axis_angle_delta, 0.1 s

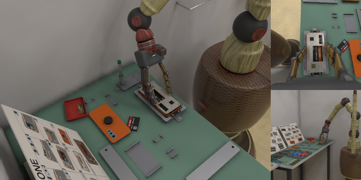R 469 13 898, 1 51 -86, 99 12 9, 73. Base. Camera 843 512 1567, -33 -61 -72, -86 51 -4

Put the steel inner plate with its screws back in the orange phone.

position: 0.0 0.1 -0.3; rotation: 0.90 -0.02 -0.44 0.1; gripper: 7.0
base: 0.0 0.0 0.0
